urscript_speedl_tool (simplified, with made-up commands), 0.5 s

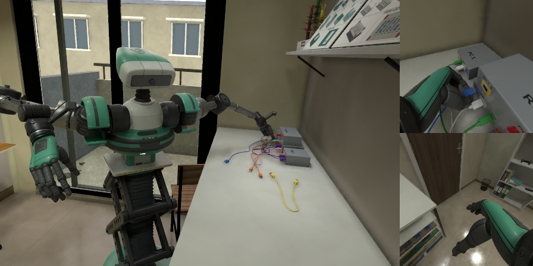R -329 352 650, 46 88 11, 20 1 -98, 96, tips 15 -12 123, 21 106 124, 4 106 125, -13 107 122, -28 104 102. L 532 533 1727, 54 83 -15, -23 -2 -97, 5, tips 15 -32 124, 16 -60 125, 7 -45 62, -10 -43 56, -22 -42 51. Base. Camera 568, 2 29 96, 100 -5 0

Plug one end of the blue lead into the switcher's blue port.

right: speedl(in_tool([0.000, 0.000, 0.000, 0.00, 0.00, 0.00]), a=5)
right: rq_move(0)
right: set_thumb([0.000, 0.000, 0.000])
right: set_index([0.000, 0.000, 0.000])
right: set_middle([0.000, 0.000, 0.000])
right: set_ring([0.000, 0.000, 0.000])
right: set_little([0.000, 0.000, 0.000])
left: speedl(in_tool([-0.009, 0.005, -0.008, -0.01, 0.01, -0.01]), a=5)
left: rq_move(255)
left: set_thumb([-0.001, 0.007, 0.004])
left: set_index([-0.001, -0.004, 0.004])
left: set_middle([0.000, 0.000, 0.000])
left: set_ring([0.000, 0.000, 0.000])
left: set_little([0.000, 0.000, 0.000])
set_base([0.000, 0.000, 0.000])
